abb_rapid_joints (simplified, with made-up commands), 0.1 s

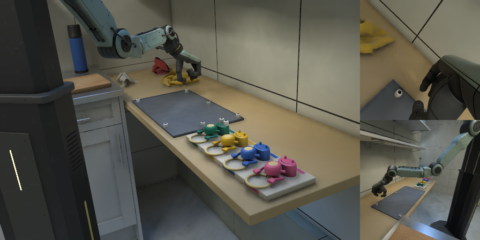R joints 11 32 61 -19 -62 33, 762 -173 66, -2 1 -100, 77 -63 -2, 12, tips 22 34 129, 24 78 131, 8 53 90, -13 49 80. Torso joints 771. Base. Camera -778 -619 493, 89 29 -36, 28 -96 -8
MoveAbsJ [10.8,32.0,60.5,-19.0,-61.7,32.7], v10, fine, tool0;
g_MoveTo 11.8;
Set_thumb [22.5,34.3,128.8];
Set_index [23.6,77.8,130.5];
Set_middle [8.2,52.7,89.7];
Set_ring [-13.2,48.7,80.2];
Set_torso [770.7];
Set_base [0.0,0.0,0.0];

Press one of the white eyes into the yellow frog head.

MoveAbsJ [9.9,36.0,49.9,-18.4,-54.1,32.3], v500, fine, tool0;
g_MoveTo 11.6;
Set_thumb [22.5,34.0,128.6];
Set_index [22.9,78.1,130.5];
Set_middle [7.7,52.7,89.7];
Set_ring [-13.2,48.7,80.3];
